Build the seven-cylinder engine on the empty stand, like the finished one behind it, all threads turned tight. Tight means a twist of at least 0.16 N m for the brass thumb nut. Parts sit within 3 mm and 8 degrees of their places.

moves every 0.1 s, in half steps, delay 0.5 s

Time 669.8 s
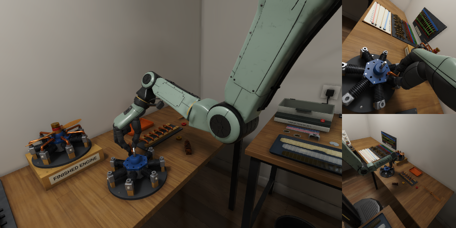C522 R456593402500600500408500462003t519544648i531566650m508566649r487552567e537548353

R504498502494500510500
R508498504491502518500
R508502504495502514500
R502506500
R500508498
R498508498
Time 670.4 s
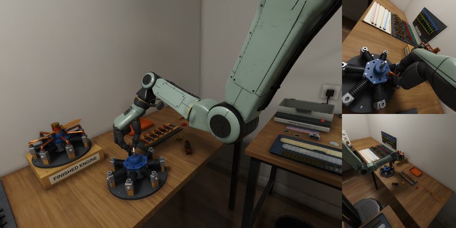C522 R456594402500600500408500462003t519544648i531566650m508566649r487552567e537548353

R500508500
R502508502
R502508502
R500508500
hold
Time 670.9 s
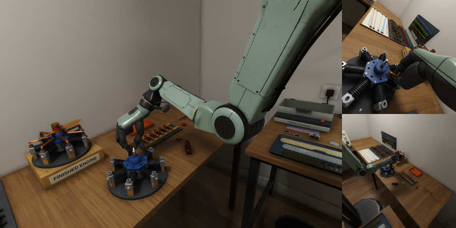C522 R457595402491599496408490463003t519544648i531566650m508566649r487552567e540549352

hold
hold
R500498500
R500496500
R500492500
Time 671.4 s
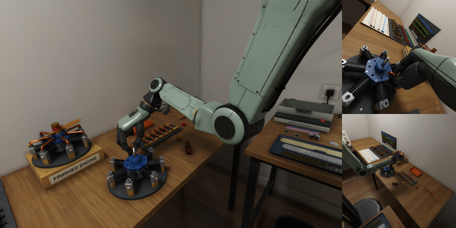C522 R457597402491599496408490463003t519544648i531566650m508566649r487552567e540549352

R500488500
R500488500
R500490500
R500492500
R500494500
